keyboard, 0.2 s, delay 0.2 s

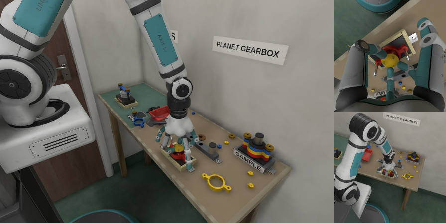R 30 463 520, 0 100 0, 79 0 61, 36, tips 0 -26 133, 89 -29 145, 15 21 133, -15 21 133, -89 -29 145. Base. Camera 511, -1 50 86, 100 2 0

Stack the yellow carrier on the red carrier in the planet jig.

> f5 x15
